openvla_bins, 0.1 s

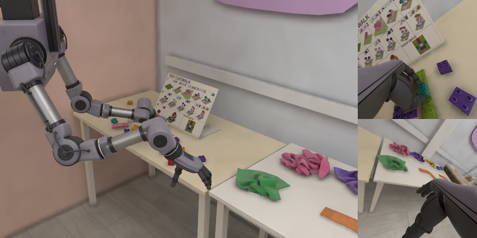R 39 223 1248, -1 91 41, 99 -4 11, 96, tips 15 -12 123, 26 105 124, 5 106 125, -16 106 122, -40 102 103. L -103 82 2009, 0 91 41, -63 32 -71, 14, tips 14 -26 124, 22 -65 125, 5 -45 63, -12 -43 56, -28 -41 51. Base. Camera 910, 1 -91 -41

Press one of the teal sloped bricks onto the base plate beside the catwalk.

128 128 128 128 128 128 255 128 128 128 128 128 128 128 128 128 128 128 128 128 128 128 127 130 128 128 128 128 0 129 128 129 128 128 128 128 128 128 128 128 128 128 128 128 128 128 128
